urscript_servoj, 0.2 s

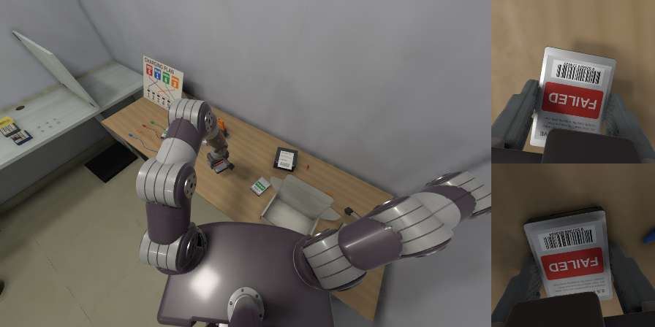R joints 62 52 28 102 2 -3 65, 210 -471 18, 0 -1 -100, -78 63 -1, 69. L joints -5 39 29 92 127 -15 -85, 492 193 119, 21 18 -96, 63 -78 -1, 69. Torso joints 799. Base. Camera 13 4 862, 55 5 -84, 9 -100 0
servoj([1.0835, 0.9112, 0.4800, 1.7798, 0.0372, -0.0450, 1.1276]) # right
rq_move(67) # right
servoj([-0.0910, 0.6725, 0.5027, 1.6118, 2.2212, -0.2543, -1.4870]) # left
rq_move(67) # left
set_torso([0.799])
set_base([0.000, 0.000, 0.0000])

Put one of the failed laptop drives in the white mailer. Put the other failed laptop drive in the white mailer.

servoj([1.0856, 0.8818, 0.4764, 1.8053, 0.0479, -0.0372, 1.1149]) # right
rq_move(94) # right
servoj([-0.0571, 0.5376, 0.6330, 1.6562, 2.0284, -0.1592, -1.5142]) # left
rq_move(94) # left
set_base([0.000, 0.000, -0.0004])
